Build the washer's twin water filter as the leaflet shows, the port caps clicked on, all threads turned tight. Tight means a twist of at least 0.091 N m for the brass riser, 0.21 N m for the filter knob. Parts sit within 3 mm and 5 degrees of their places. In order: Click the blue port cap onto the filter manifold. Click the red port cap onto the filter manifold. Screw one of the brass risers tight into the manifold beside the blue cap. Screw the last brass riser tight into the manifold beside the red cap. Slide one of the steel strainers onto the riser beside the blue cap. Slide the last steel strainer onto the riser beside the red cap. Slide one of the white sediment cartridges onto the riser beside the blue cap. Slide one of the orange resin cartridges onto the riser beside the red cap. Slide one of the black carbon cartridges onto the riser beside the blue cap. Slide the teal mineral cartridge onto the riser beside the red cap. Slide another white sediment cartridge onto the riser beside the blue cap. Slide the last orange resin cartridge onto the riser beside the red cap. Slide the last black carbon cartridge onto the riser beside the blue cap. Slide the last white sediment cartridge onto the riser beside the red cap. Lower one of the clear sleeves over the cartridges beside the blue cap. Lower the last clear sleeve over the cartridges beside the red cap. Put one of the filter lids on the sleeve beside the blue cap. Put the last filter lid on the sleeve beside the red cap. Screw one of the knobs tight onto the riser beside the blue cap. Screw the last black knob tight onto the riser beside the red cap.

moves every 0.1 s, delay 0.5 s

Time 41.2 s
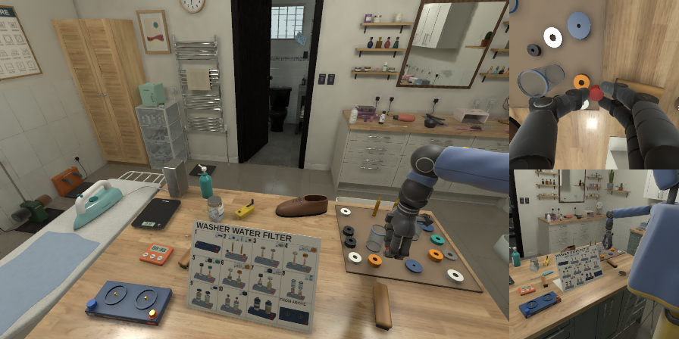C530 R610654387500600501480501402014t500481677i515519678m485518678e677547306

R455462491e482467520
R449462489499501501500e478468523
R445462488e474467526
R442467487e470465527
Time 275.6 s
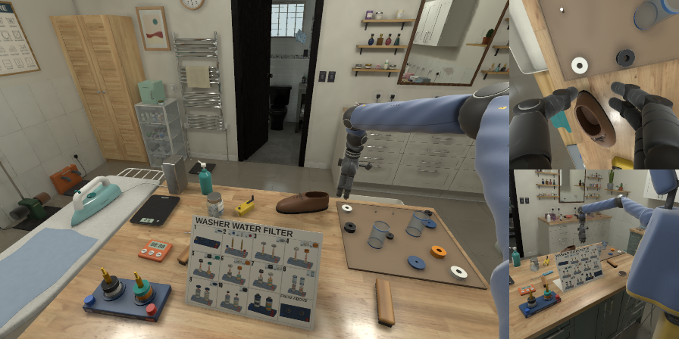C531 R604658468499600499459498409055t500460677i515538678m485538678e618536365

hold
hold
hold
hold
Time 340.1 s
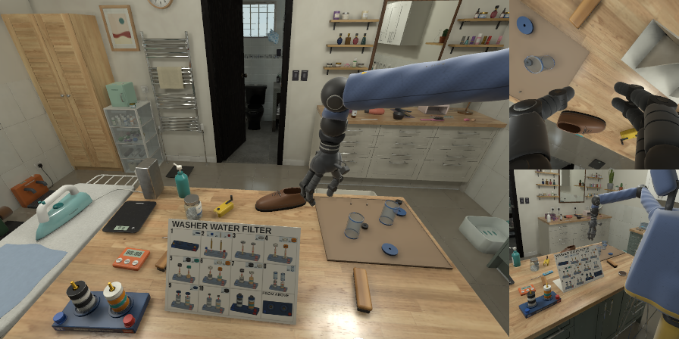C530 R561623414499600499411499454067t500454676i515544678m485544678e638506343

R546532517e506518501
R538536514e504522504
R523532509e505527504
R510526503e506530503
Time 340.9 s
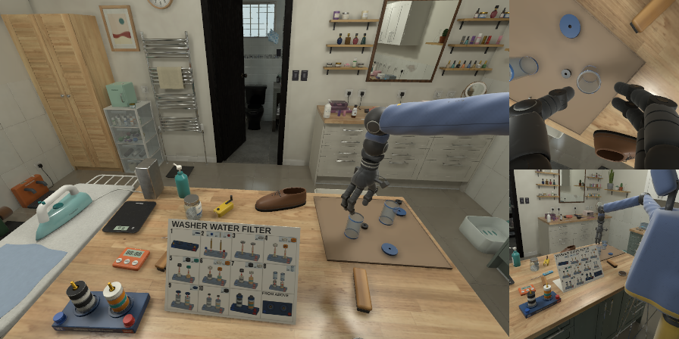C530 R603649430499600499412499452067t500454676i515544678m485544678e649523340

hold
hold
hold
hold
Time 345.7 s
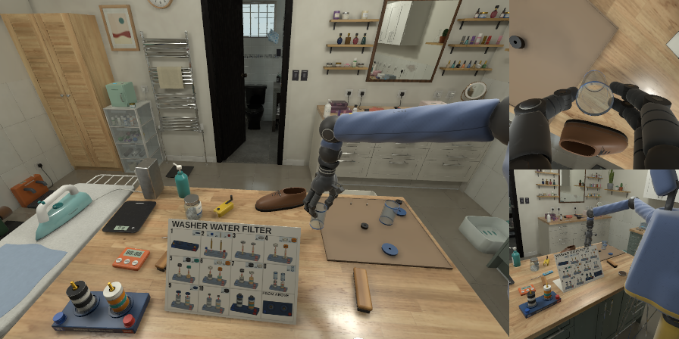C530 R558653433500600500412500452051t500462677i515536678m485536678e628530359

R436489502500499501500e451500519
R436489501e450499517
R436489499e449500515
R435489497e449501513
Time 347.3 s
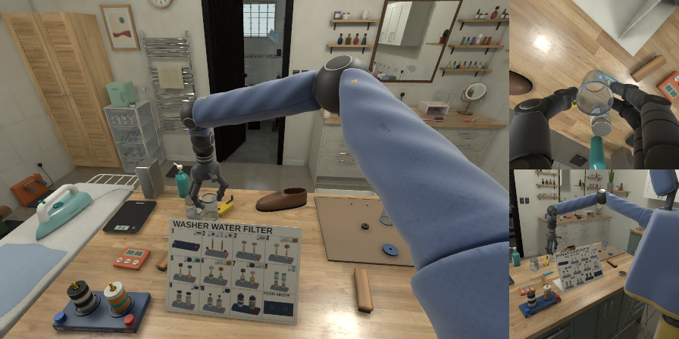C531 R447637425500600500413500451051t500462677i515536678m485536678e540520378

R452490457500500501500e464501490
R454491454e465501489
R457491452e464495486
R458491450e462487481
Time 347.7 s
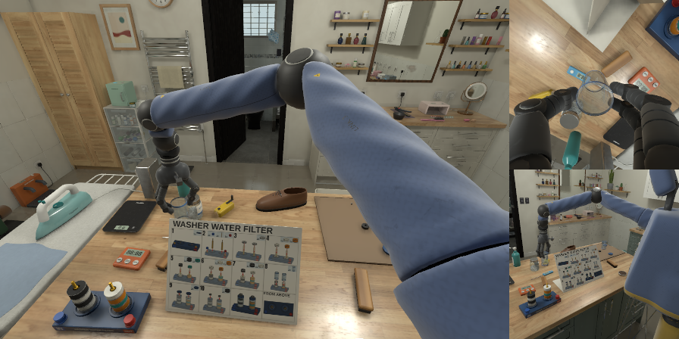C531 R422633411501600500413501451051t500462677i515536678m485536678e519515373

R457490449e462489480
R458490449e463496481
R459491450500499500500
R459492450
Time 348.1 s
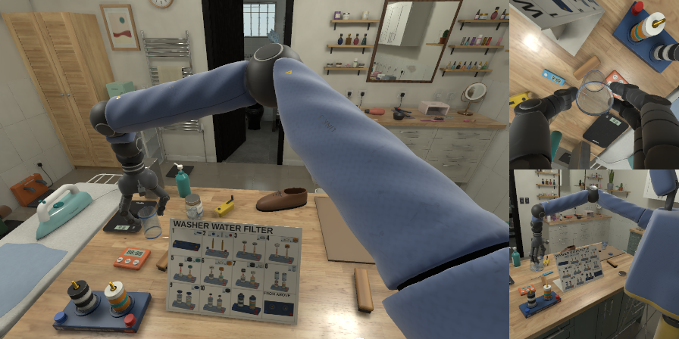C531 R400629389500600500413500451051t500462677i515536678m485536678e504513367

R460493451
R463495455
R473503467
R484510479e483509491
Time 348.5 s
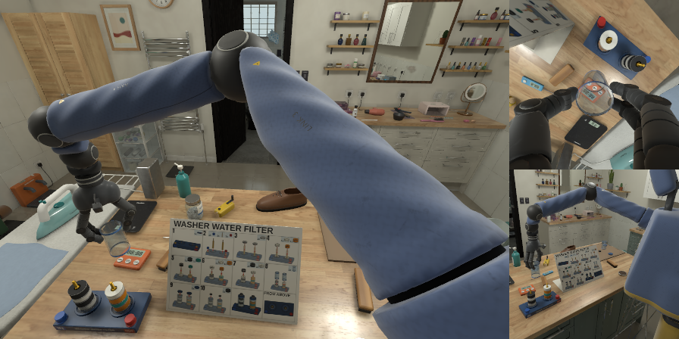C530 R384626370500600501413501450051t500462677i515536678m485536678e489509358

R493508490
hold
hold
R502499499
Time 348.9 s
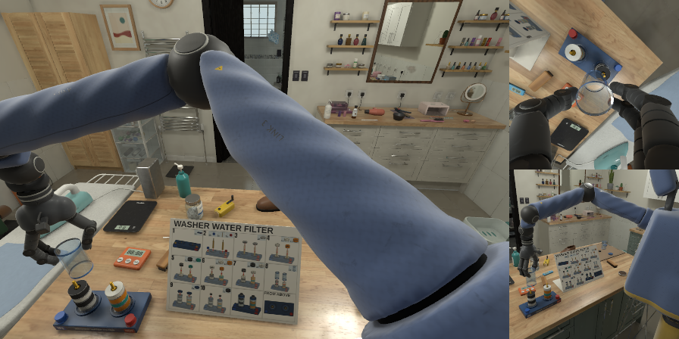C530 R369625352501600501413501450051t500462677i515536678m485536678e475511350

hold
hold
hold
hold
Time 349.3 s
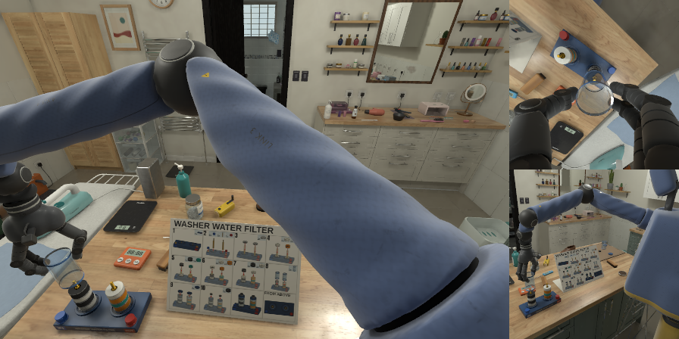C530 R367628349500600501413501450051t500462677i515536678m485536678e472512348

hold
R502498500
R503499500
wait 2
R500498499
R500499499
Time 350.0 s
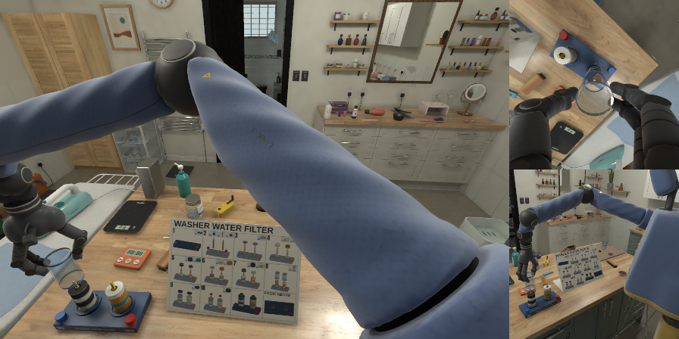C530 R367628349500600501413500450051t500462677i515536678m485536678e473512349

R499507499
R498517499
R499523499
R500526499
R501527498
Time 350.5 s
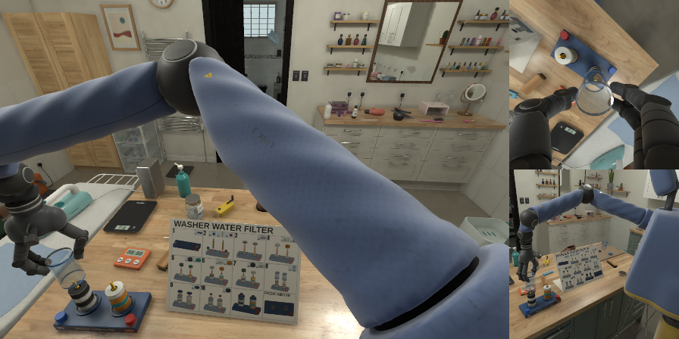C530 R367628350500600501413500450051t500462677i515536678m485536678e473512349

R501528499e494518501
R501528499
R500527499
R501525499
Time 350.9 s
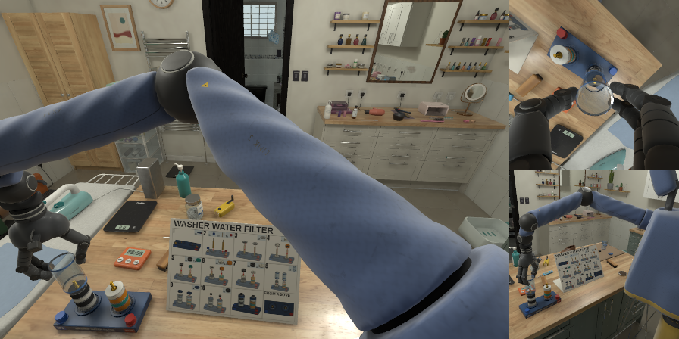C530 R367636350500600500413500450051t500462677i515536678m485536678e471519350

R501521499500500500500
R501512499
R501503499
hold
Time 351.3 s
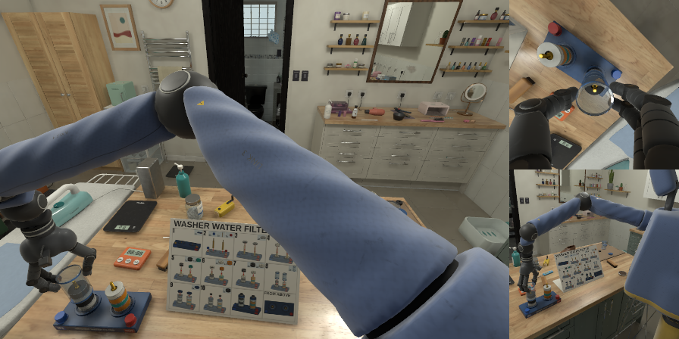C530 R367649350500600500413501450051t500462677i515536678m485536678e469527351

hold
Rt500511498m500492499
hold
hold
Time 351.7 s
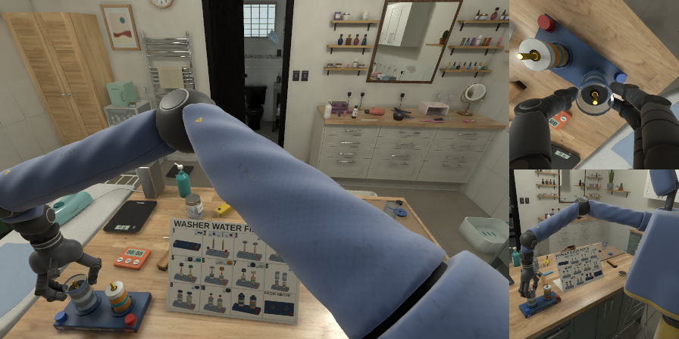C530 R367658350501600500413501450051t500462677i515536678m485536678e468531351

hold
hold
R500499499
R500500499
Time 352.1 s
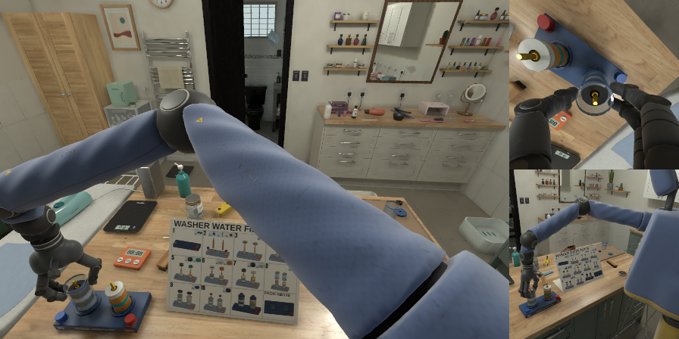C530 R367658350501600500413501450051t500463677i515536678m485537678e468531351

R500502499
R501503499
R501504499
R501504499
R501502498
hold
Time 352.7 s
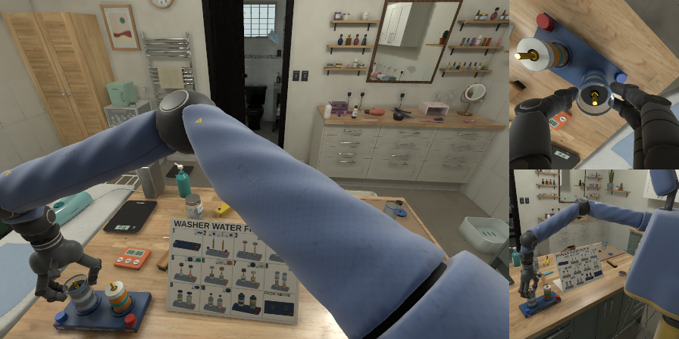C530 R366658350501600500413501450051t500463677i515536678m485537678e468532351

hold
Rt500508498i500494499m500493499
R500498499t500503500i500498500m500498500
Rt500499500i500501500m500501500
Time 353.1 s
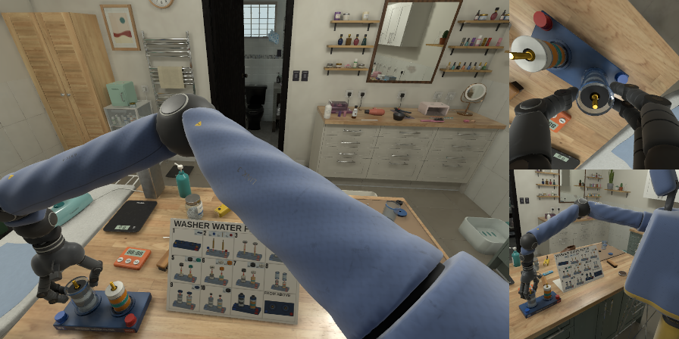C530 R367660350501600500413501450051t500463677i515536678m485537678e468533351

Rt500498500i500502500m500502500
Rt500497500i500503500m500503500
Rt500496500i500504500m500504500
Rt500493500i500506500m500506500
Rt500495500
hold
R501497499
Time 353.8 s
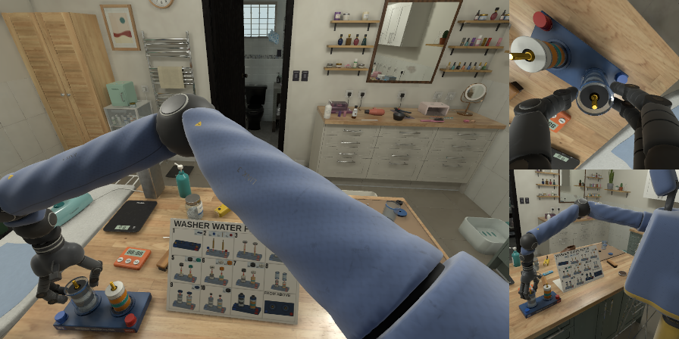C530 R366660350501600500413501450056t500460677i515538678m485539679e467533351

R501487499
R502474500e503484499
R507460501e508473500
R512448503e515467503
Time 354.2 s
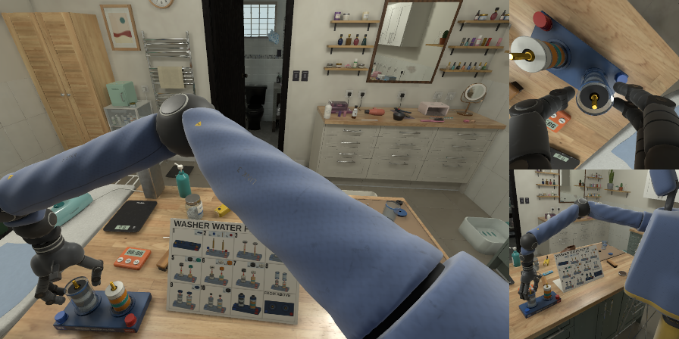C530 R366660350501600500413501450067t500454677i515543678m485544679e467533351

R522443507e525464508
R532445511e533464511
R541451514
R547457515
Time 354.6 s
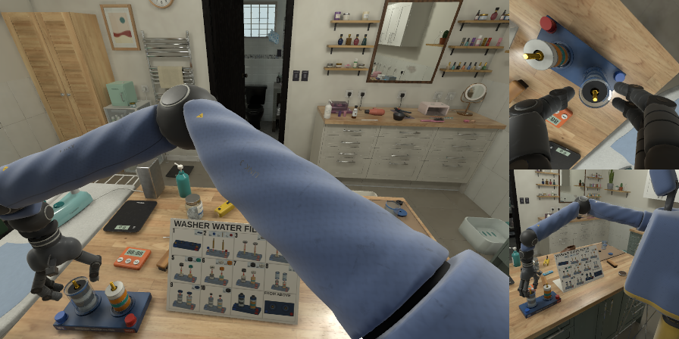C530 R368650350500600501413501450067t500454677i515544678m485545679e470525351

R552463517
R555469519499499499500e552473513
R558475520e551464505
R559478519e553468504
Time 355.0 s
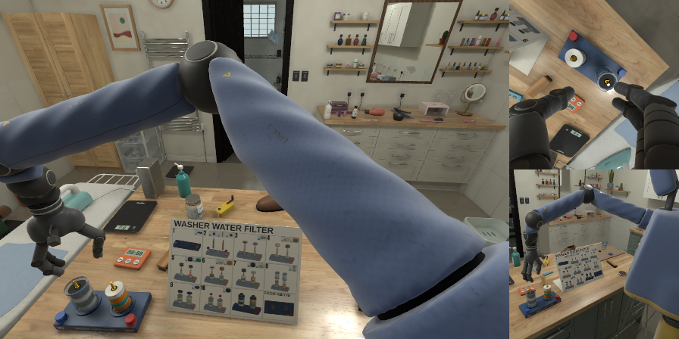C530 R380627355500600501413500450067t500454677i515544678m485545679e485509356

R560481519e555480508
R561485520e556488509
R561488521500500499500e556492507
R560490521e556495505
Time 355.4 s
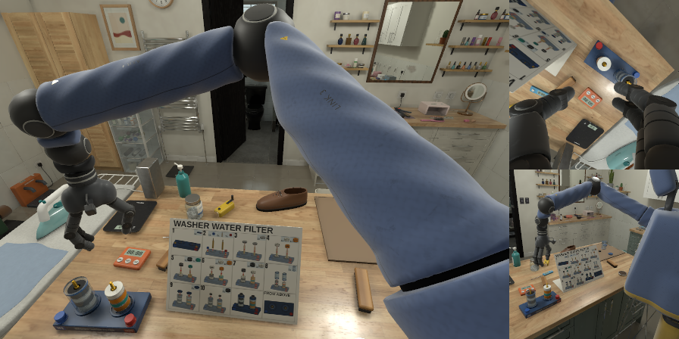C530 R407612364500600501414500449067t500454677i515544678m485545679e508495362

R560492520e555495502
R560494520e554497500
R560496520500499499500e554500499
R560498520e554502498
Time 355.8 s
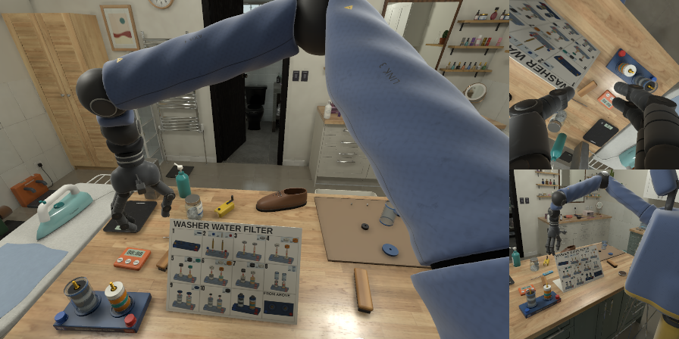C530 R430606372500600501414500449067t500454677i515544678m485545679e534487365

R560500520e552503496
R560501520e551504494
R560503520e550506492
R560504520e549508491
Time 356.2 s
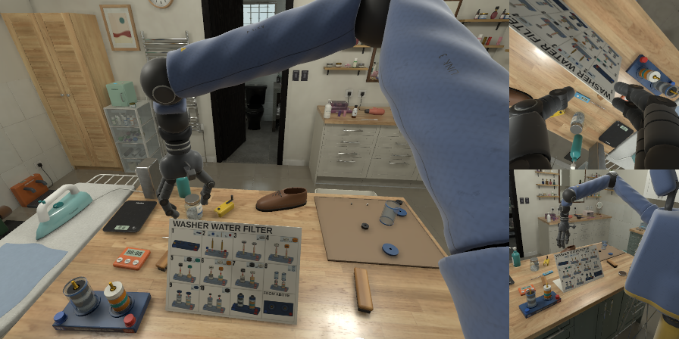C530 R457604382500600500414500448067t500454677i515544678m485545679e560485365

R560505519e548510490
R560506519e546511489
R560508520500499499500e543512489
R559509520e541512488
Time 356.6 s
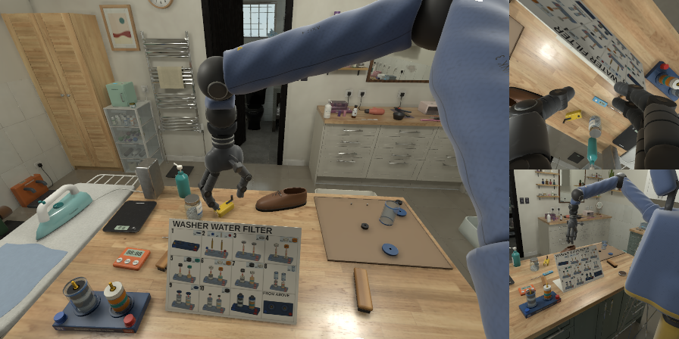C530 R484605392499600500415500448067t500454677i515544678m485545679e584487362

R558510519e539513487
R559511519e539518487
R560512520501500499500e540524488
R559513519e536523488
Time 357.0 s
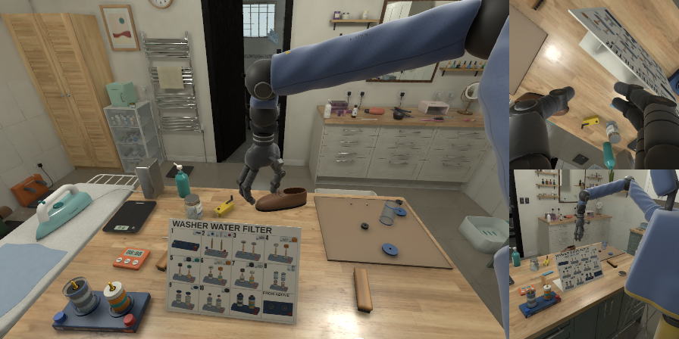C530 R510609401499600500415499447067t500454677i515544678m485545679e605491357

R558514519e530518488
R558515519e527516488
R558515520e525516488
R558515519e522517489
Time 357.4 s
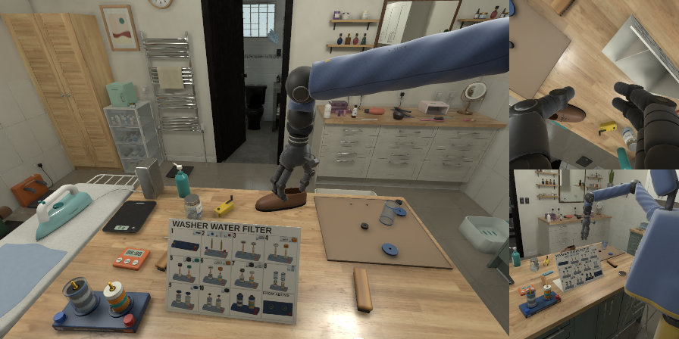C530 R537614411499600500415499447067t500454677i515544678m485545679e623498351

R559515519501499499500e520517490
R558516519e517516492
R558516519e514516494
R558516519e513520496
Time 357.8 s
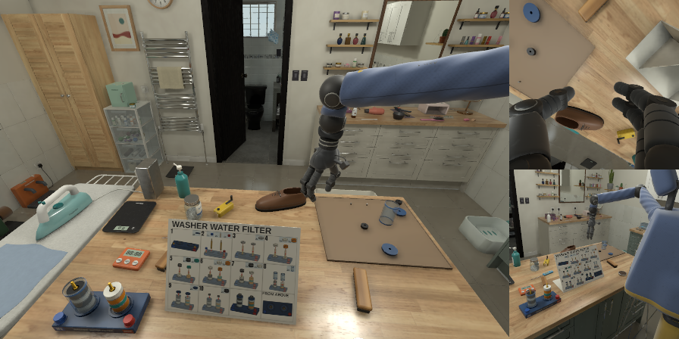C530 R563622420499600500415499447067t500454677i515544678m485545679e636506345

R558515519
R558516519e510526500
R558516520e507526502
R558516520501500499500e501519505
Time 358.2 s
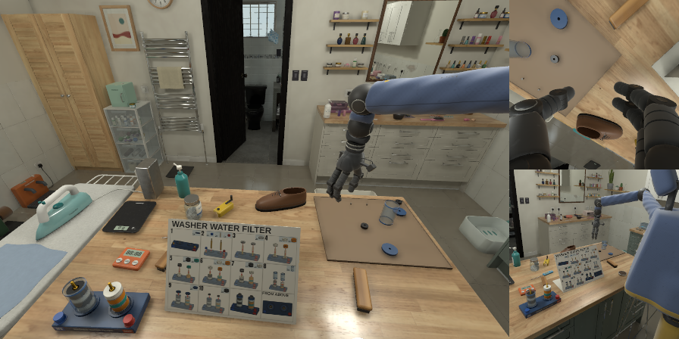C530 R589629429499600499416499446067t500454677i515544678m485545679e644512340

R557515519e496513508
R556515519e492513512
R554516519e489515515
R550518518501499499500
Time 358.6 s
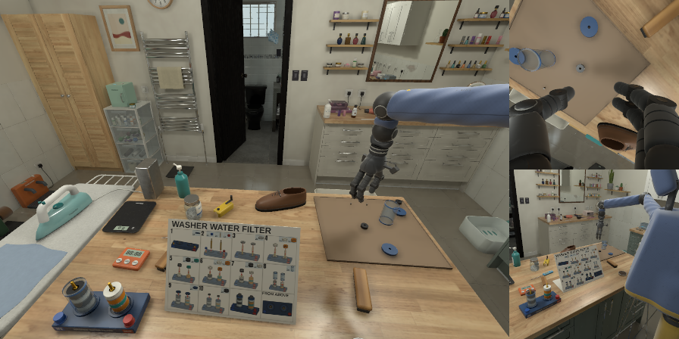C530 R615637438499600499416499446067t500454677i515544678m485545679e650522339

R536519512
R519517507e493523511
R507510503e497522507
Re497513505
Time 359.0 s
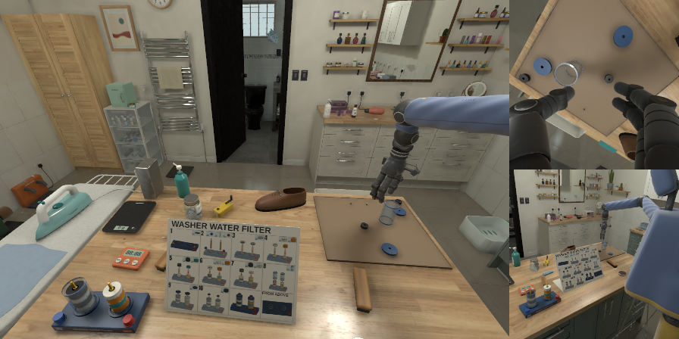C530 R640645447499600499416499446067t500454677i515544678m485545679e648527342

hold
hold
hold
R499499499
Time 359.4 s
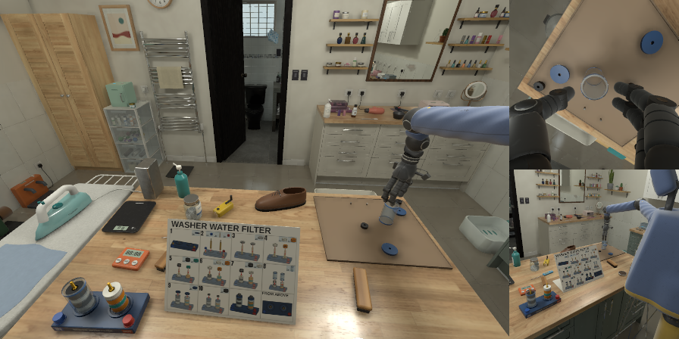C531 R652654451499600499416499445067t500454677i515544678m485545679e646535345

hold
hold
hold
hold
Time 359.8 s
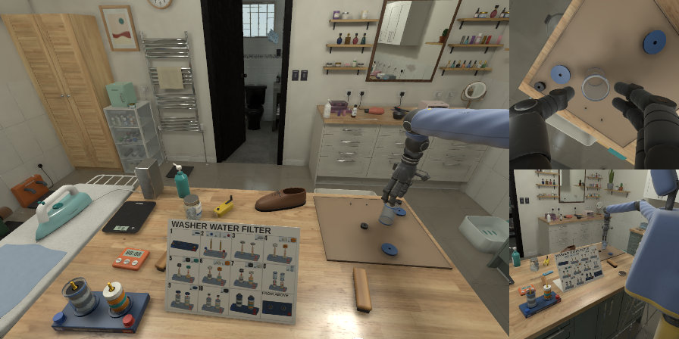C530 R652653452500600500416500445067t500454677i515544678m485545679e646535345

R498497497
R497497497
R498497497
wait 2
R499499498
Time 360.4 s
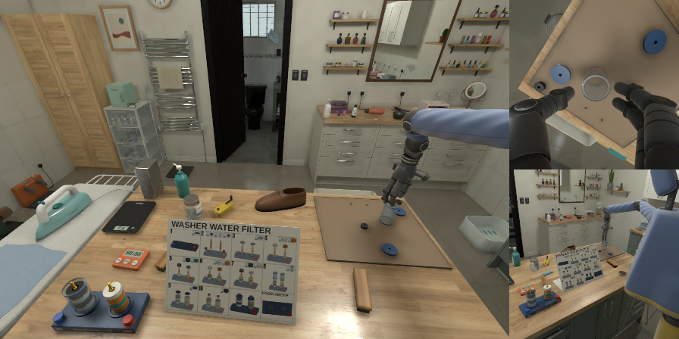C530 R651654452500600500416500445067t500454677i515544678m485545679e646535345

R499507498e496515506
R499515499e496522507
R501520498
R500520499
R499516498
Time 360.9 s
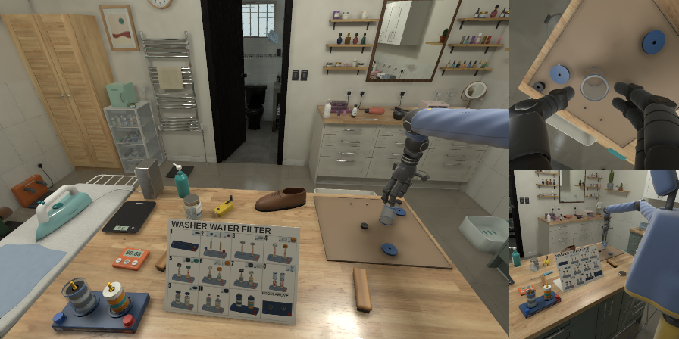C530 R651653451500600500416500445067t500454677i515544678m485545679e646535345

R498510498
hold
R499499498
hold
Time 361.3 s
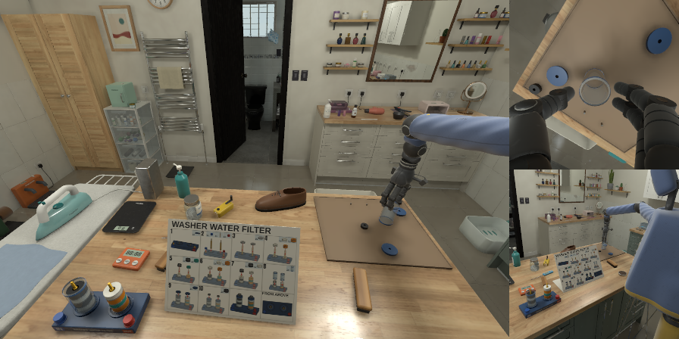C530 R651661451500600500416499445067t500454677i515544678m485545679e646542346

Rt500505500i500496500m500495500
Ri500495500
Rt500505500i500495500m500494500
Rt500506500i500495500m500494500
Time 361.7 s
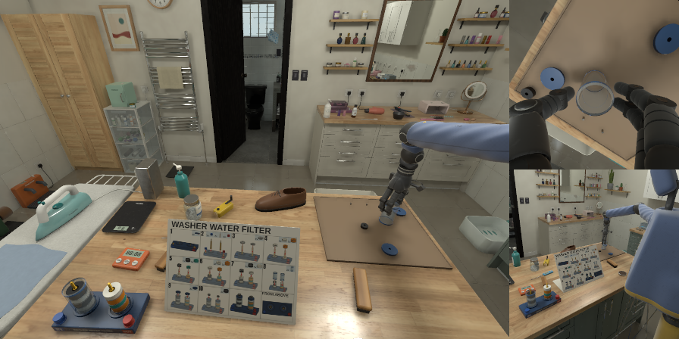C530 R651666451500600500416500445067t500454677i515544678m485545679e646543346

Rt500506500i500494500m500494500
Rt500506500i500494500m500494500
Rt500501499i500499499m500498499
Rt500505499i500497499m500496499
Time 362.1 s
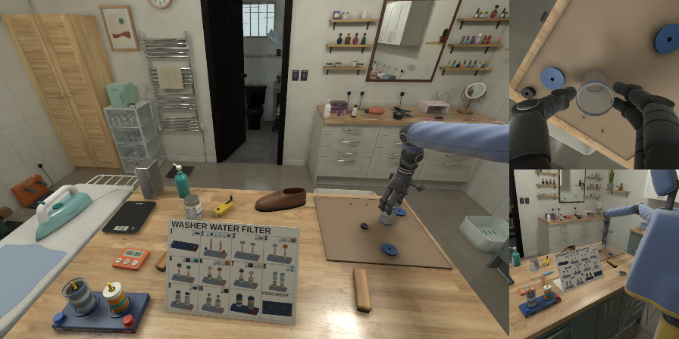C530 R651666451500600500416500445058t500459677i515540678m485540679e646543346

Rt500509497i500494498m500493498
Rt500512497i500492498m500491498
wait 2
R497487497
R491477496
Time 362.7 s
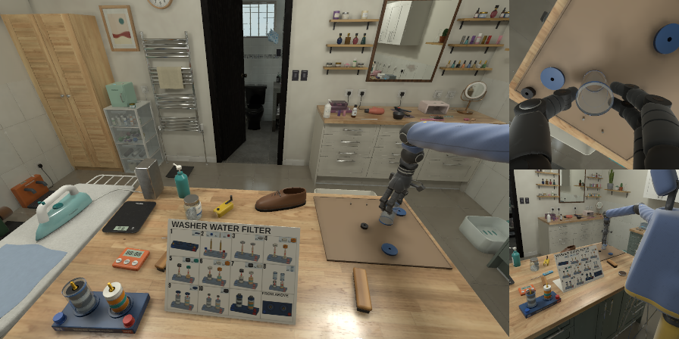C530 R651666451500600500416500445051t500462677i515536678m485537679e646543346

R474472492
R457471487
R446471484e502488496
R442471482e499488499
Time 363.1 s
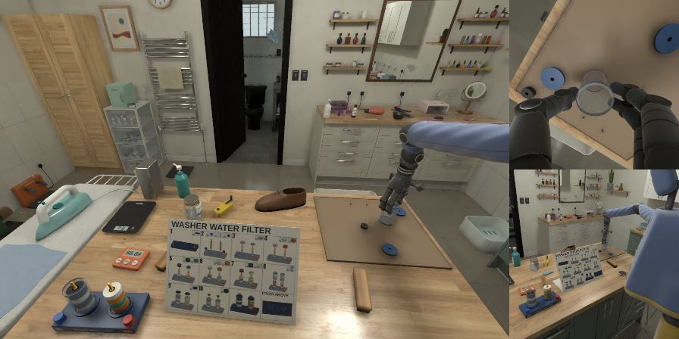C531 R651664451500600500416500445050t500463676i515536678m485536678e647542346

R439471483e496489502
R439472483e494490504
R439472482e491490507
R439471482e489488508
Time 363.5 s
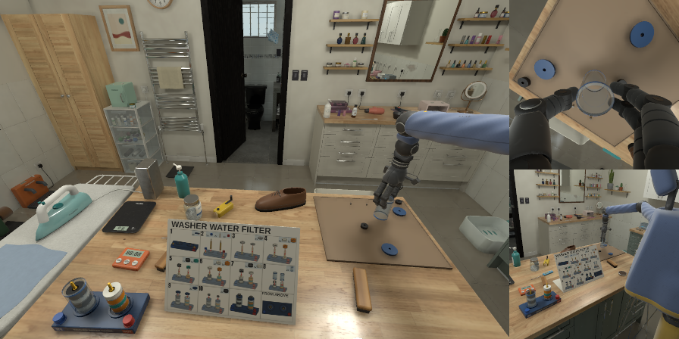C530 R631651446500600501416501445050t500463676i515536678m485536678e651537341

R439472482e487488510
R438472482499499501500e484487512
R438472482
R439472482e479485515
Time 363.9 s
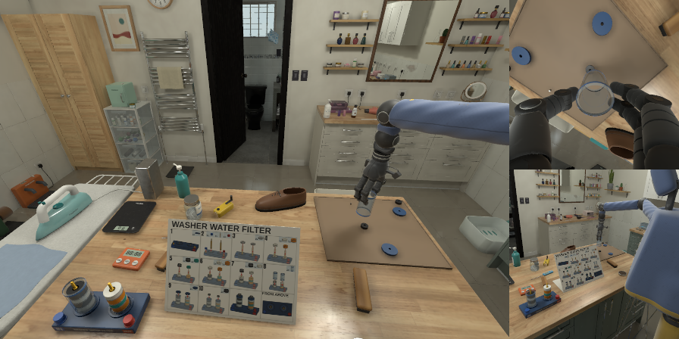C530 R609640439501600501416501445050t500463676i515536678m485536678e650531341

R439472483e473470514
R441473483e469461512
R440471482e468464512
R440471482e466465511
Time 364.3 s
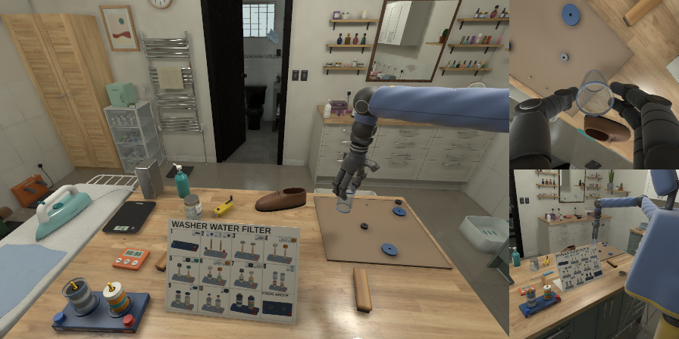C530 R583628431500600501417501445050t500463676i515536678m485536678e645524344

R440472482499499501500e465471512
R439473482e466480513
R439474481e462474511
R440474481e458469508
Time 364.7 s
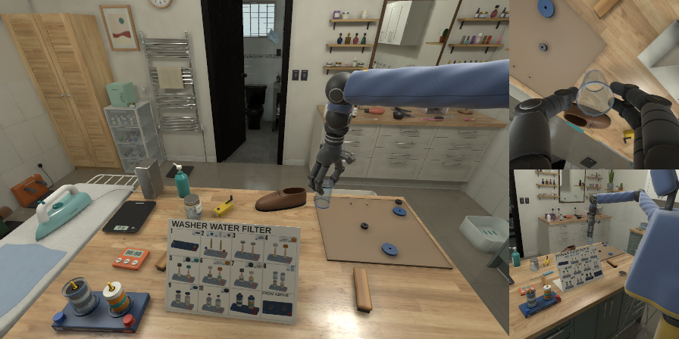C530 R557617424500600501417501445050t500463676i515536678m485536678e633509349

R438473480e459476509
R438475480e460484510
R439477480e460486510
R439477479500499501500e456480506
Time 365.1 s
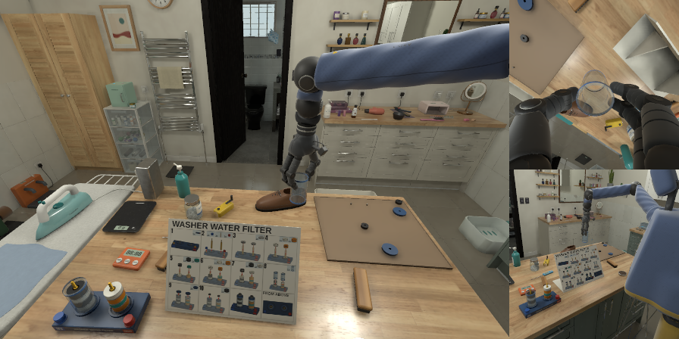C530 R531605416500600500417500444050t500463676i515536678m485536678e617495353

R439478478e451474501
R438480477e451479501
R438482476e453488504
R439484477e454493505
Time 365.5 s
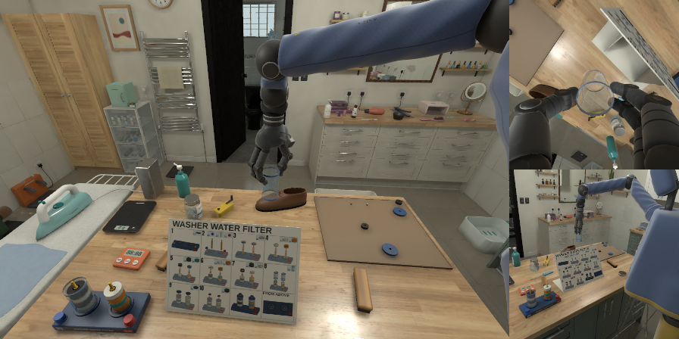C530 R505595408500600500417500444050t500463676i515536678m485536678e598485357

R439486476499499501500e453496504
R439489474e451497503
R439492472e450499502
R439496471e450501502
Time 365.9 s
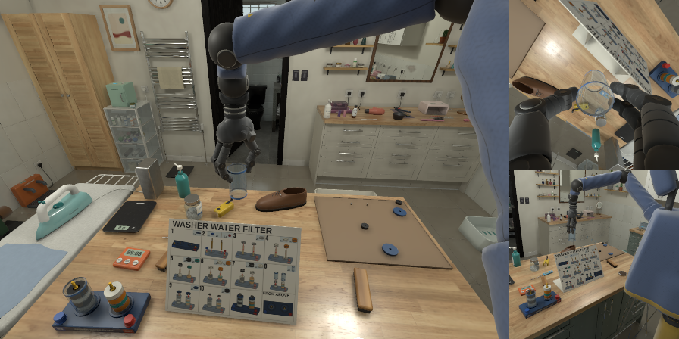C530 R478587398500600501417501444050t500463676i515536678m485536678e577475357

R440502469e449505502
R442508467e450509502
R445517465e452514502
R449524464500499501500e453517503
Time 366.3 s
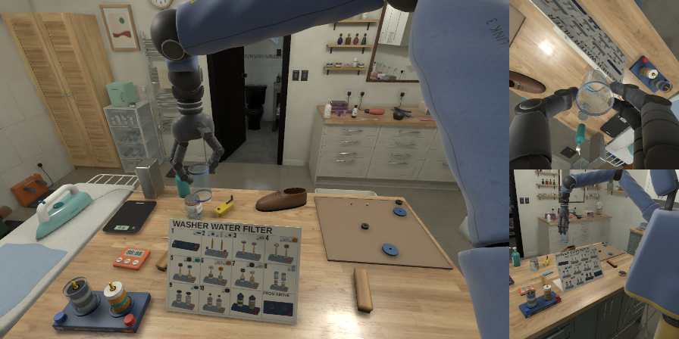C530 R451582387500600500418500443050t500463676i515536678m485536678e554472357

R452530465e455521504
R454534466
R458539467
R460543468
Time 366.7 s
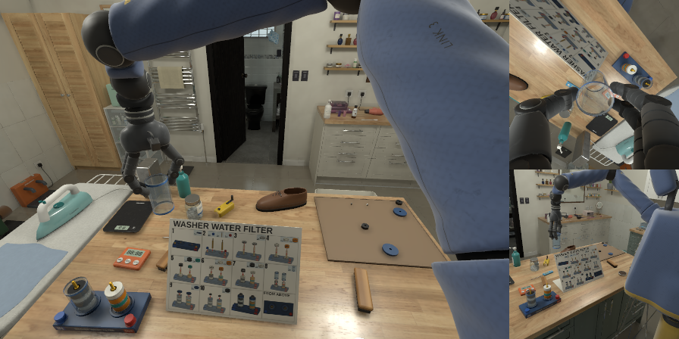C530 R424588372501600500418500443050t500463676i515536678m485536678e532474357

R466547473e460532502
R473549478e466532502
R484542486e478533507
R493532493e489532510
